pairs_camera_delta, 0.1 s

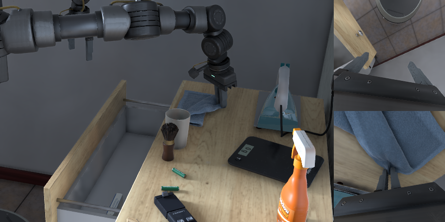R 173 -29 1759, 12 82 55, -54 -41 73, 9. L -299 -206 1917, -5 89 46, -60 -40 69, 110. Camera 1632, 5 -89 -46

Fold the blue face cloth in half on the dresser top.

R: position x=+0 y=+2 z=+2 rotation rx=+0.0 ry=-0.4 rz=-0.2 grip=-5 | L: position x=+0 y=+0 z=+0
